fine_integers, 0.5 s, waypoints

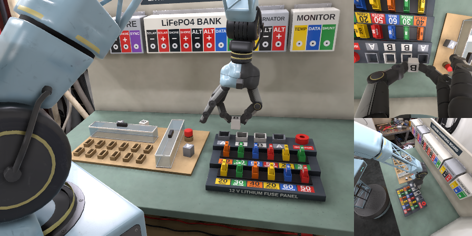R 717 107 129, -3 5 -100, -51 86 6, 20, tips 0 -22 175, 30 99 175, 0 21 177, -30 95 176. Camera -12 -388 527, 63 66 -41, 70 -71 -6
71725,10707,12918,8233,-30119,-852,2034,0,-2246,17454,3034,9873,17518,0,2118,17713,-3034,9507,17648

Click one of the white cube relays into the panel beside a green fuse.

72503,9529,12125,8274,-30108,-839,538,0,1162,15574,3034,9866,17524,0,-3154,14277,-3034,9499,17655
